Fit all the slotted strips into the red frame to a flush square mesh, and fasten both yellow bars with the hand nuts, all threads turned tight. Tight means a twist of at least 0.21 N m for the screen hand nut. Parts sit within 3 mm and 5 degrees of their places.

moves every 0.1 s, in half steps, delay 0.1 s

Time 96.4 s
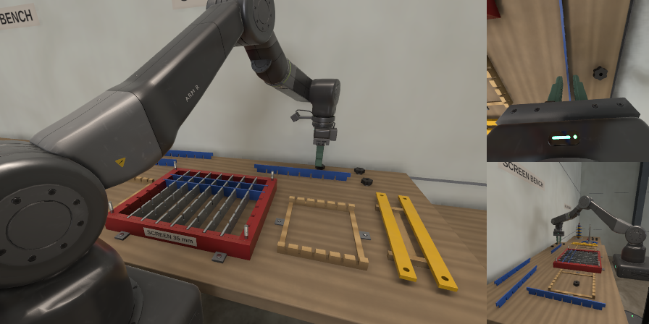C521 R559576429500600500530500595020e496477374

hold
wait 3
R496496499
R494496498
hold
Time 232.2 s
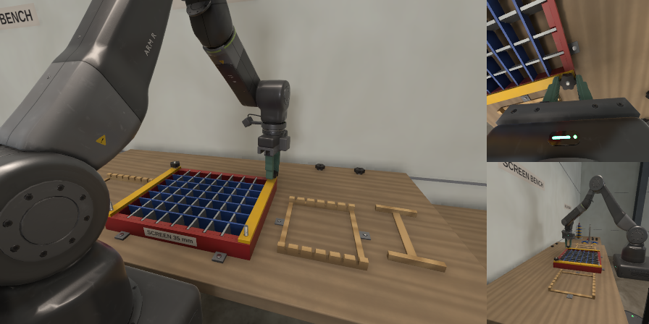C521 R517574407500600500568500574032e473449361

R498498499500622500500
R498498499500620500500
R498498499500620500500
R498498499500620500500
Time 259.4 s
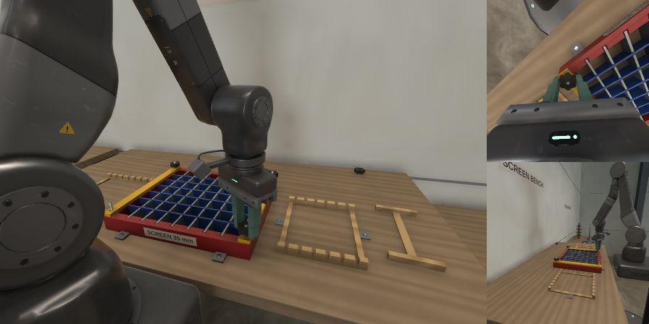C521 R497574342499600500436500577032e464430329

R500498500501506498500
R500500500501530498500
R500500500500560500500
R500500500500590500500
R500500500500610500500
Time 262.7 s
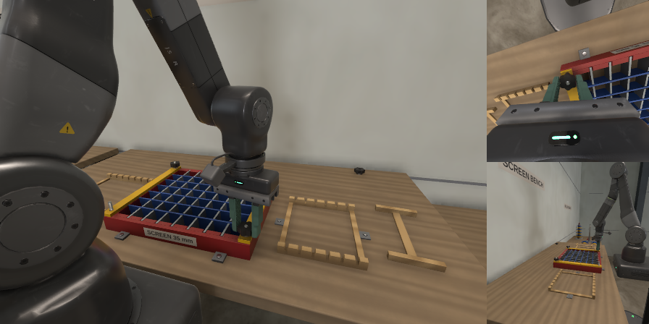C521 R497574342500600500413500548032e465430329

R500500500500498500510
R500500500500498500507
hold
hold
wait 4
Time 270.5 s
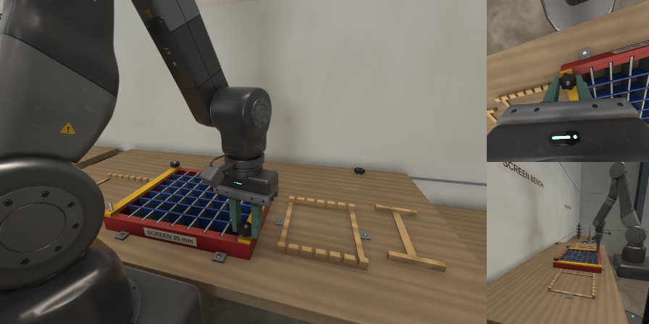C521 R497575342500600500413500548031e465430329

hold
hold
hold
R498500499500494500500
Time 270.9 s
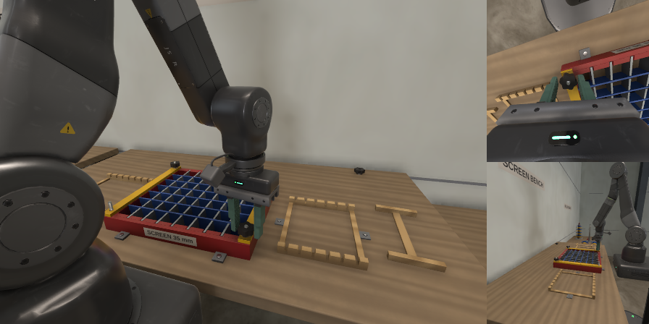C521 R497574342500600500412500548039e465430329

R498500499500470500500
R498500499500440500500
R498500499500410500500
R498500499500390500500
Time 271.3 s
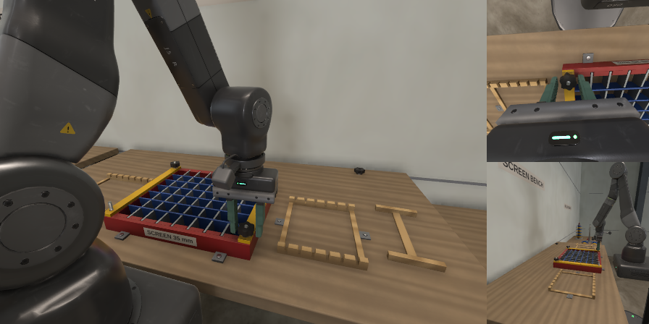C521 R497575342500600500400500509039e465430329

R500500500500382500500
R500498500500380500500
R498498499500380500500
R498500499500378500500
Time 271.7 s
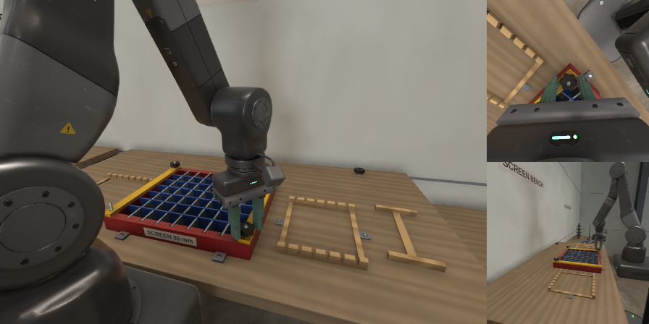C521 R497574342500600500430500429039e465430329

R498500499500378500500
R500500500500380500500
R500498500500380500500
R500498500500380500500
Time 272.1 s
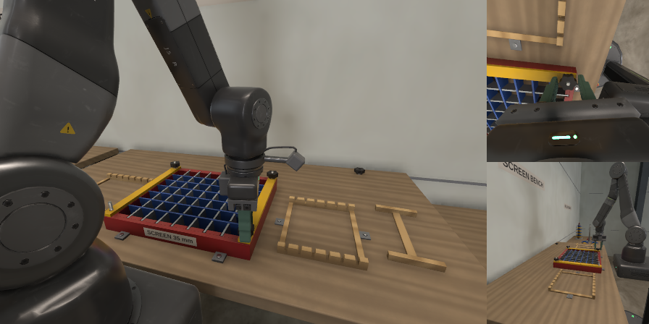C521 R497575342500600500511500401039e465430329

R498500499500380500500
R498500499500380500500
R498500499500378500500
R500500500500378500500
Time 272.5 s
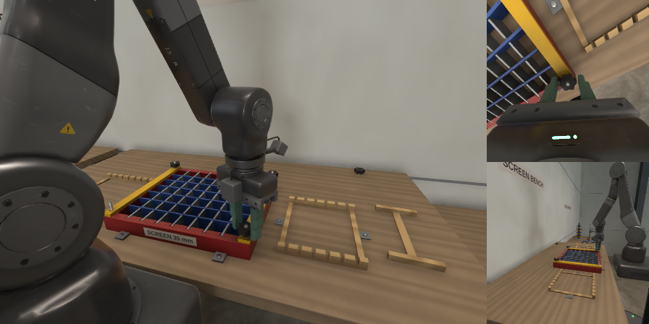C521 R497575342500600500585500447039e465430329

R501500498500380500500
R499498498501380498500
R498498499501380498500
R498500499500380500500
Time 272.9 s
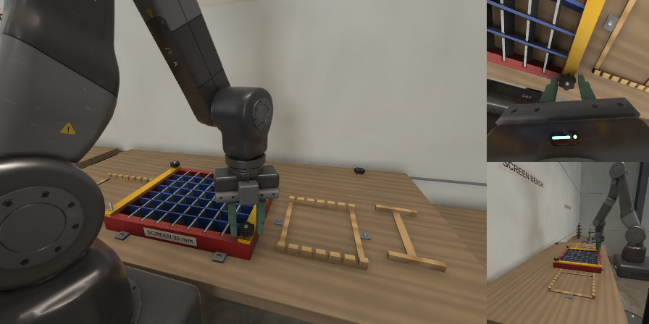C521 R497574342500600500595500532039e465430329

R500500500500380500500
R500500500500378500500
R498498499500378500500
R498498499500380500500
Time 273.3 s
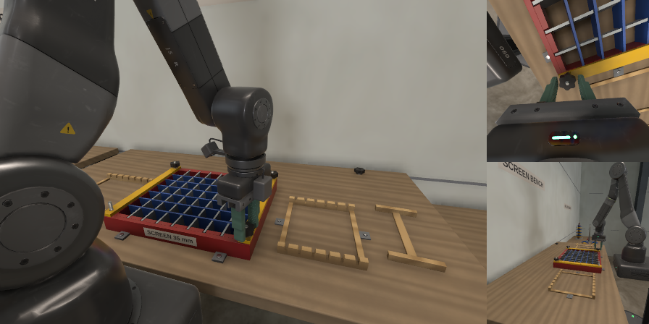C521 R497575342499600500534500594039e465430329

R498500499501380498500
R500500500501382498500
R500500500500400500500
R500498500500422500461
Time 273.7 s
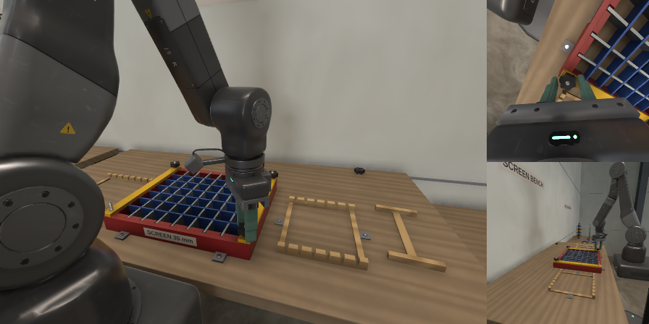C521 R497575342500600500453500588039e465430329

R498500499500456500500
R498500499500484500500
hold
hold
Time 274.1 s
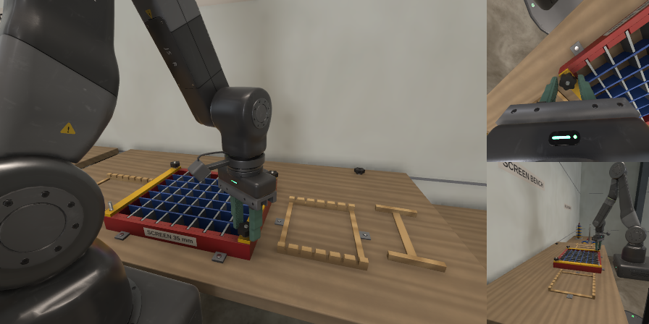C521 R497575342500600500436500577032e465430329

hold
R498498499500506500500
R498498499500530500500
R498498499500560500500
R498498499500590500500
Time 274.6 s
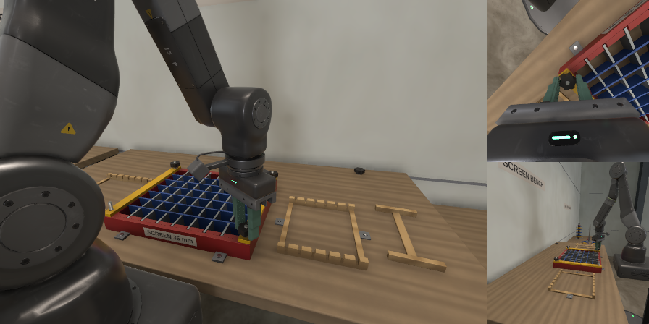C521 R497575342500600500449500586031e465430329

R498498499500610500500
R498498499500618500500
R498498499500620500500
R498498499500622500500
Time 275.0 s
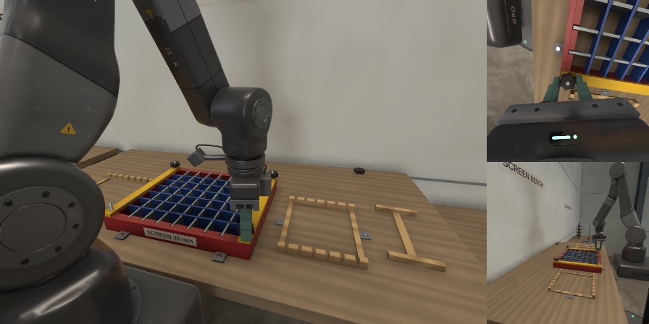C521 R497575342500600500526500597031e465430329

R500498500500622500500
R499498502500620500500
R499498502500620500500
R499498502500622500500
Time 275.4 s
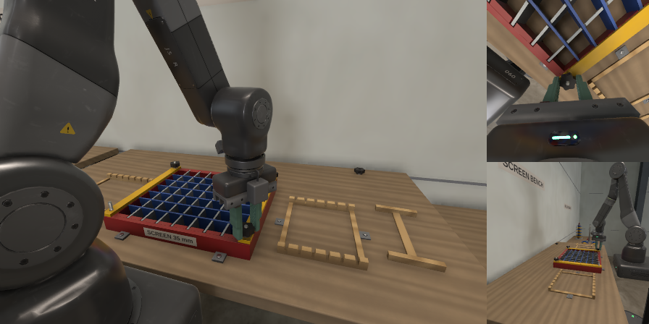C521 R497575342500600500592500540031e465430329

R499498502500622500500
R499498502500620500500
R501498502500620500500
R501498502500620500500
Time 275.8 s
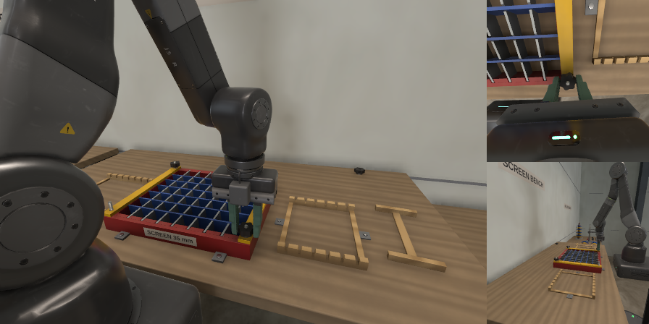C521 R497575342500600500588500453031e465430329

R502498501500620500500
R502498501500620500500
R502498501500622500500
R502498501500622500500
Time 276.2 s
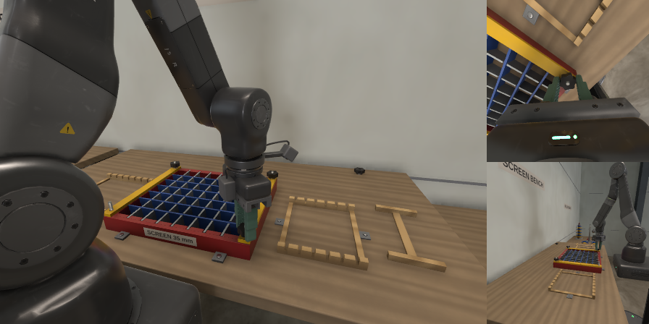C521 R496575342500600500519500402031e465430329

R502498501500620500500
R502498501500620500500
R502498501498620499500
R502498499498620499500
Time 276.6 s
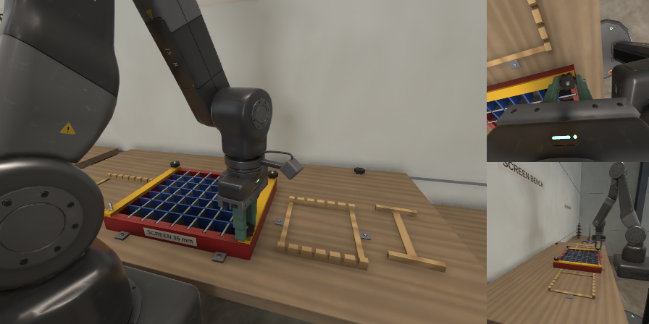C521 R497575342499600500435500424031e465430329

R502498499498620499500
R501498498500622500500
R501498498500618500500
R501498498498600499500
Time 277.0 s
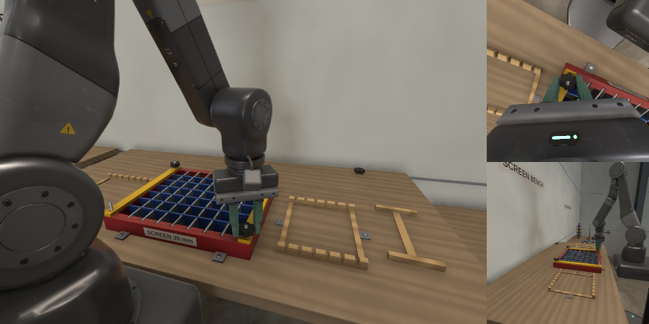C521 R497575342500600501400500503031e465430329

R501498498498578499500
R501498498500544500500
R501498498500516500500
hold
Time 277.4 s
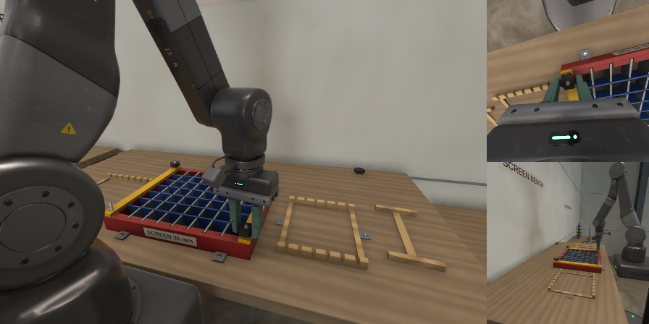C521 R497575342500600500412500548031e465430329

hold
R501498498500498500510
R501498498500498500508
hold
hold
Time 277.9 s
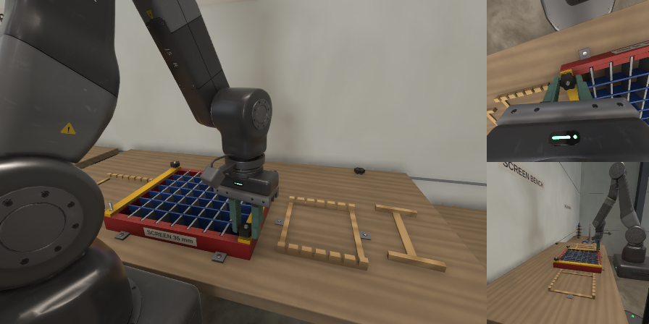C521 R497575342500600500412500548041e465430329

R498500499500498500500
R498500499500486500500
R498500499500466500500
R498500499500430500500
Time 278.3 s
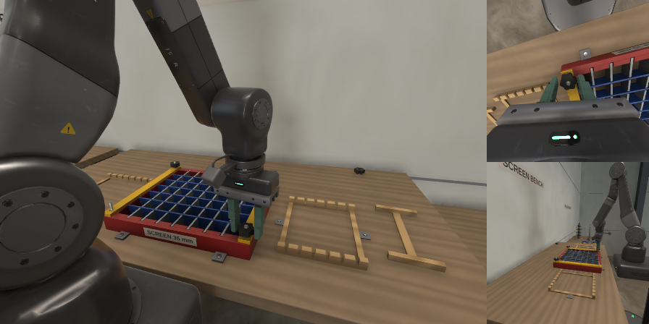C521 R497575342500600500409500541039e465430329

R498500499500398500500
R498500499500384500500
R500498500500380500500
R500498500500378500500
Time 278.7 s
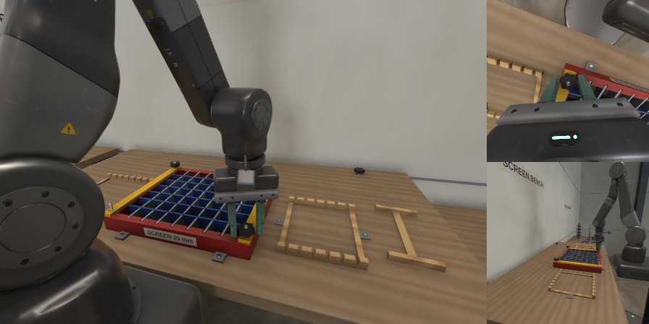C521 R497575342500600500405500469039e465430329

R500500500500380500500
R498500499500380500500
R498500499500380500500
R498498499500380500500
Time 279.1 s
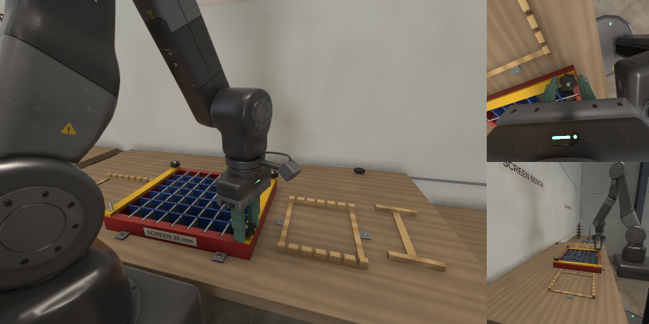C521 R497575342500600500465500406039e465430329

R498498499500384500500
R500500500500414500500
R500500500500448500461
R500500500500476500500
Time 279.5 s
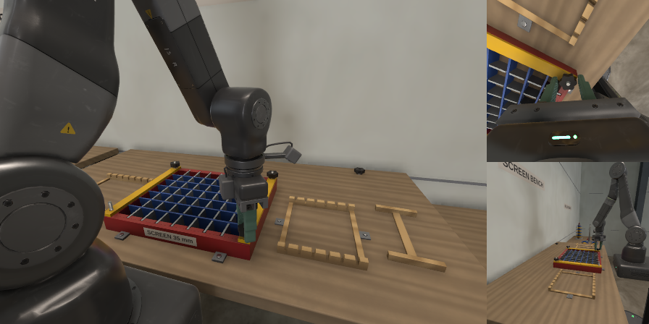C521 R497575342500600500535500406039e465430329

hold
hold
hold
hold
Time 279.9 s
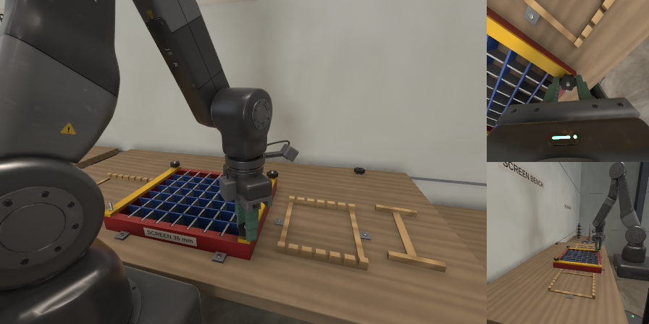C521 R497575342500600500541500409031e465430329

R498498499500502500500
R498498499500514500500
R498498499500534500500
R498498499500570500500
R498498499500602500500
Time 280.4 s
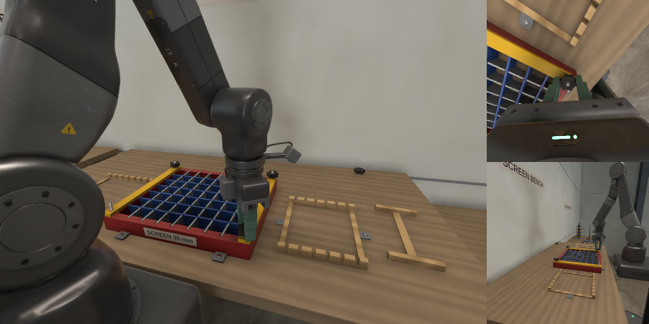C521 R497575342500600500515500401031e465430329

R498498499500618500500
R498498499500620500500
R498498499500620500500
R499498502500620500500
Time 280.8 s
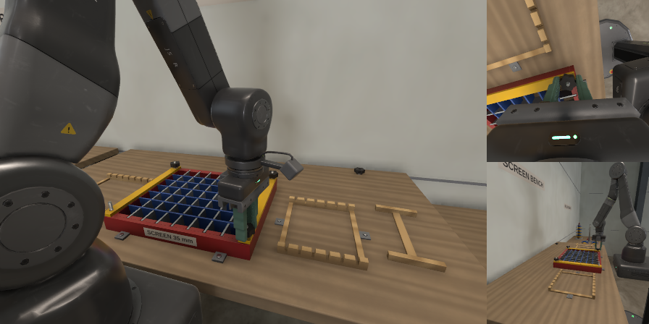C521 R497575342500600500434500425031e465430329

R499498502500622500500
R499498502500622500500
R499498502500622500500
R499498502500616500500
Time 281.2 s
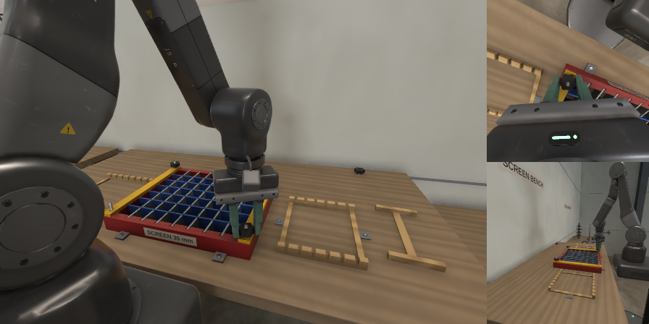C521 R497575342500600500400500503031e465430329

R499498502500590500500
R500500500500556500500
R501500498500528500500
hold
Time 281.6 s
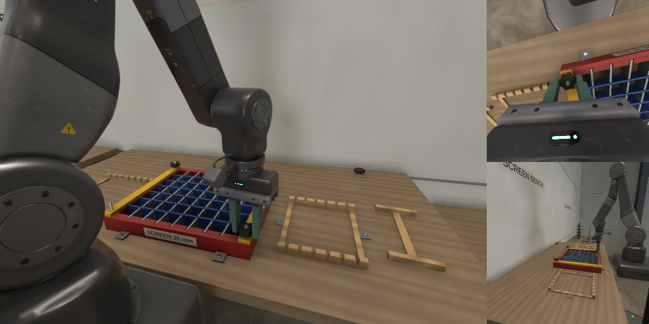C521 R497575342500600500412500547031e465430330

hold
R500500500500502500517
hold
hold
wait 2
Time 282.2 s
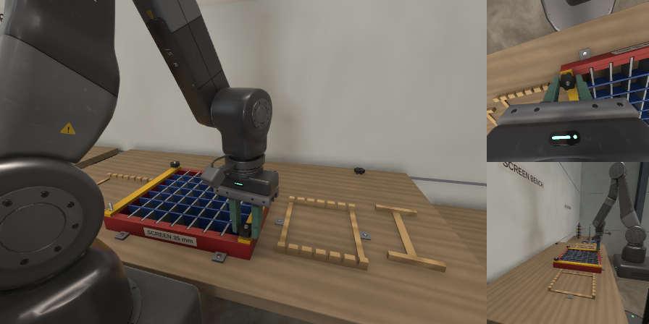C521 R497575342500600500412500547035e465430330

hold
hold
hold
R500486500
R503472503500496500500
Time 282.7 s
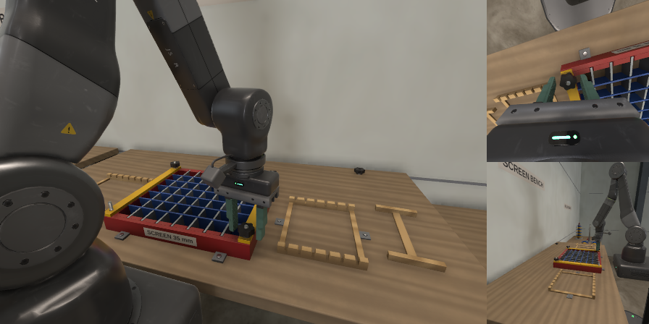C521 R497574342500600500412500548048e464430329

R518464518498484499500
R537462536496470501500
R563472561493452502500
R583486579491438503500
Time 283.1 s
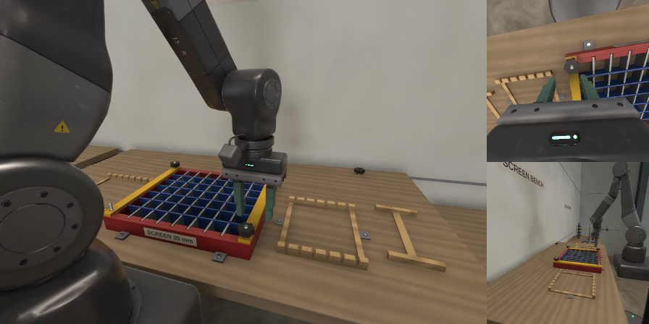C521 R505567350500600497404500528048e464429327

R594496591489430501500
R597500594490426499500
R598500592490424499500
R600500592488424497500
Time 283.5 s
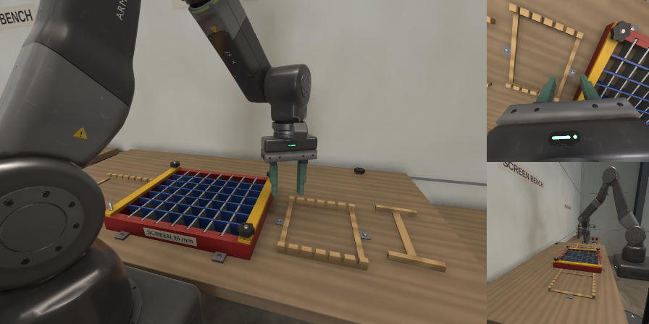C521 R526566369502599489403499474048e475438342

R601498595492426493500
R601498595492426491500
R601498595492426491500
R599500594494424492500
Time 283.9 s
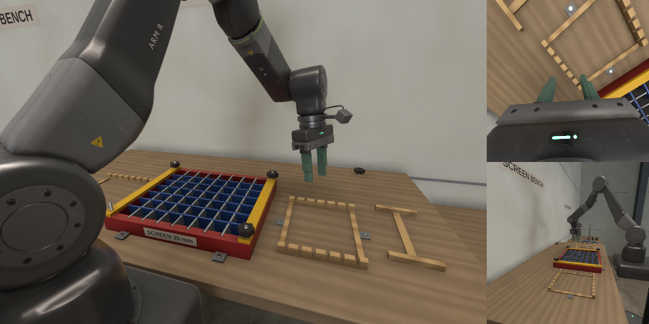C521 R548566390514598486431499427048e484450355

R601498597495424490500
R601498597497424489500
R600498599500424487500
R600498599502426488500
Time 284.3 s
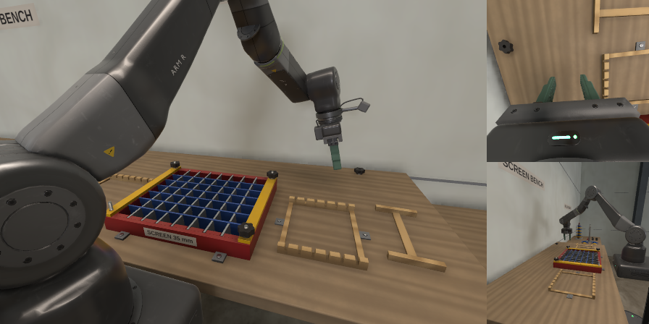C521 R570567411526596494481499402048e493463364

R598500598502428488500
R593506594503432488500
R577516577503446488500
R559526555504462493500
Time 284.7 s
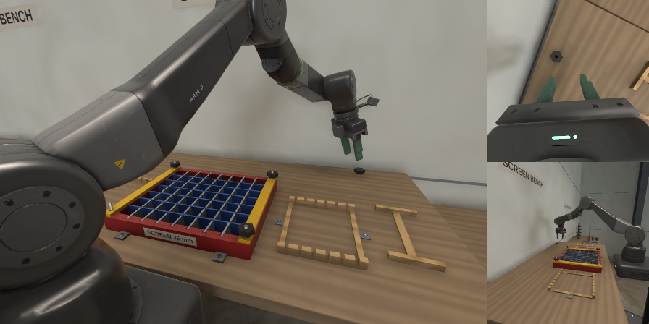C521 R590569430532594509528499404048e503481372

R536528532504478495500
R519524514
R505510506502498499500
hold
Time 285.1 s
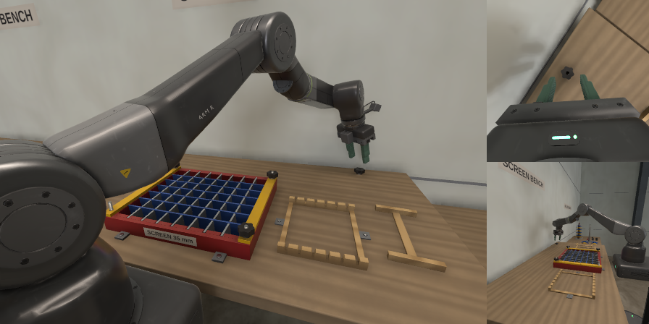C521 R596574435533593513538500408048e506489374

hold
R496498499
R498502499
R500514500
R502528501
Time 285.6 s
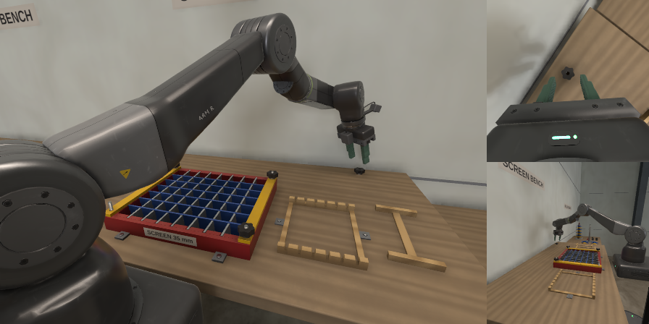C521 R596574435533593514538500408048e507490374

R508540502
R512544503
R512538503
R507528504
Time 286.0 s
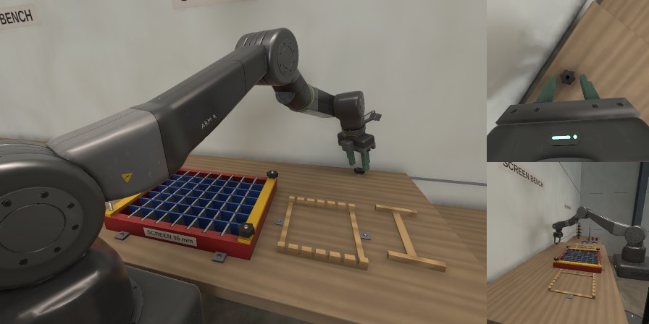C521 R598583436533593514538500407048e509498376

R504514501
hold
hold
R496498499500500500460
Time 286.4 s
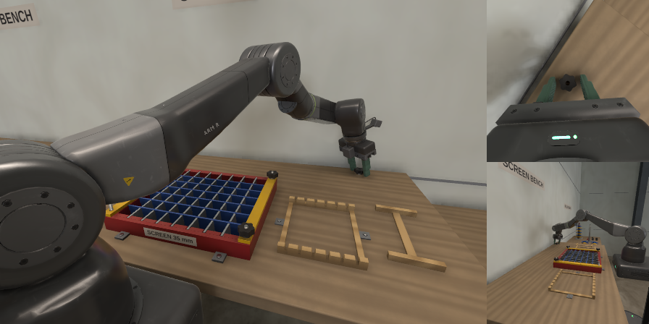C521 R599586436533593514538500407048e510500376

R496498499500500500460
R496498499500500500460
hold
R498496499500500500460
R498496499500500500490
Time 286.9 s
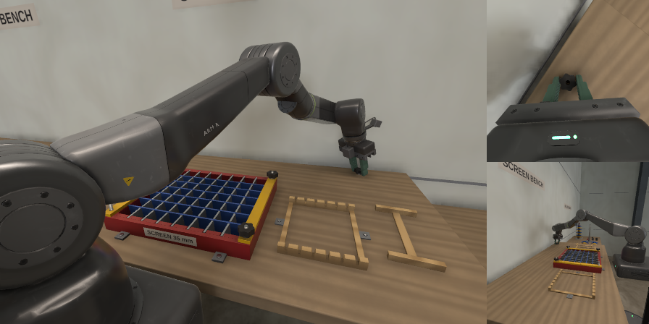C521 R599586437533593514538500407031e510501376

R499498498500500500490
R499498498501500498490
hold
R496496499500500500500
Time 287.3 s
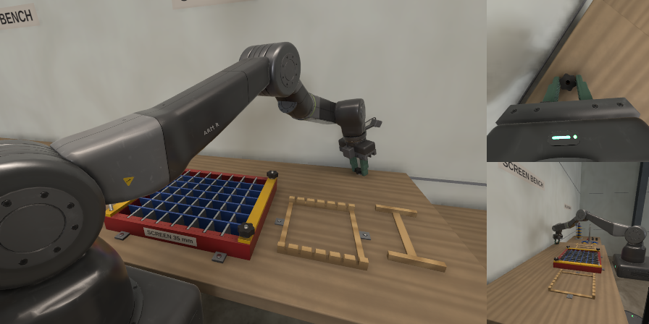C521 R599586436533593514538500407031e510500376

hold
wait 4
R496496499
hold
hold
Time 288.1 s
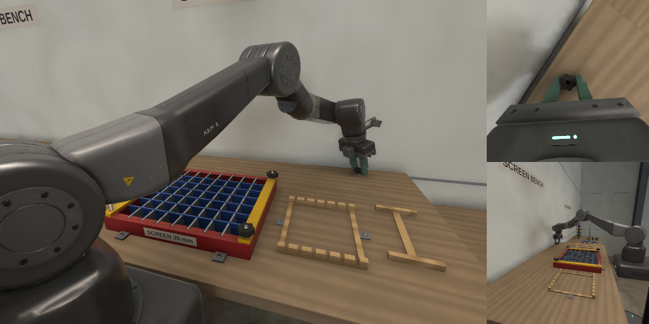C521 R599586436533593514538500407031e510500376

hold
R497484497
R497466497
R497436497
R494416498500496500500
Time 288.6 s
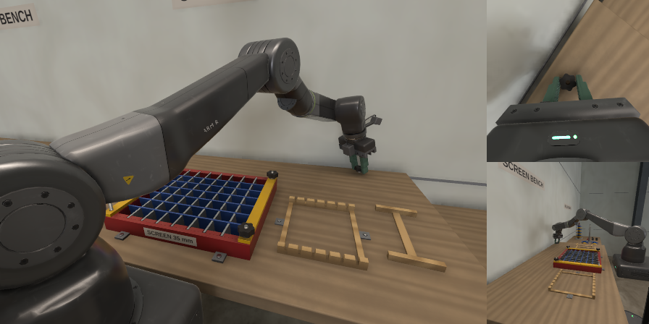C521 R599582436533593514538500407031e509496375

R475414493500484500500
R452426486500470500500
R420450474500450500500
R391474466500432500500
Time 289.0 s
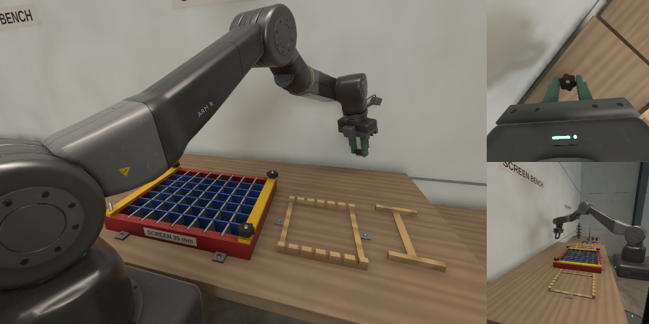C521 R592565434531593519553500415031e503477369

R372490460500420500500
R364496458499414502500
R363498455498412501500
R362498453499412502500
